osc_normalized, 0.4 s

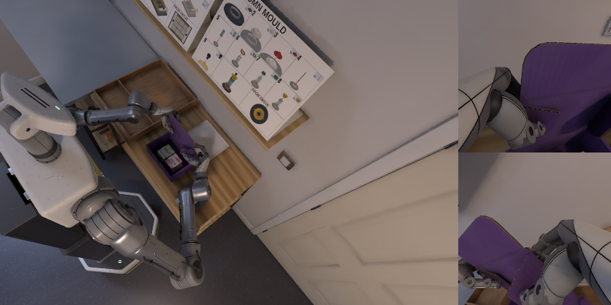R 520 -71 174, -5 96 -26, 100 6 0, 45, tips 12 12 134, 26 73 135, 7 74 135, -11 43 71. L 527 58 163, -3 -67 -74, -100 5 0, 2, tips 16 -33 133, 25 -51 135, 7 -51 133, -11 -47 60. Base. Camera 127 -466 1400, 39 20 -90, 75 -64 19

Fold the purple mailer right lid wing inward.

[-0.003, 0.016, 0.004, 0.000, 0.000, 0.000, 0.37, 0.005, 0.067, -0.003, 0.000, -0.007, -0.006, 0.000, 0.000, -0.006, 0.000, 0.000, -0.011, 0.000, 0.000, 0.000, 0.000, 0.000, 0.000, 1.00, 0.000, 0.000, 0.000, 0.000, 0.000, 0.000, 0.000, 0.000, 0.000, 0.000, 0.000, 0.000, 0.000, 0.000, 0.000]
